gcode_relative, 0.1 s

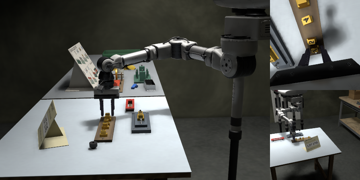R 674 -350 39, 1 0 -100, 95 -32 1, 35. Base. Camera 1022 1054 506, -32 -92 -24, -94 33 -3

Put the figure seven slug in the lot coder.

G91 G1 X0.1 Y0.2 Z-0.4 A0.0 B0.0 C0.0 S0.1
